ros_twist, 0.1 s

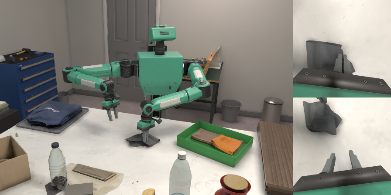R 444 -344 949, 16 18 -97, 73 -68 -1, 41. L 564 -152 856, 5 -5 -100, 65 -75 7, 3. Base. Camera 2039 -301 1687, -93 10 -35, 10 100 2

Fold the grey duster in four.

right_twist: {linear: {x: 0.017, y: -0.008, z: 0.000}, angular: {x: 0.00, y: 0.00, z: 0.00}}
right_gripper: {position: 0.041}
left_twist: {linear: {x: -0.028, y: 0.030, z: 0.065}, angular: {x: 0.01, y: -0.04, z: -0.21}}
left_gripper: {position: 0.006}
cmd_vel: {linear: {x: 0.000, y: 0.000}, angular: {z: 0.00}}
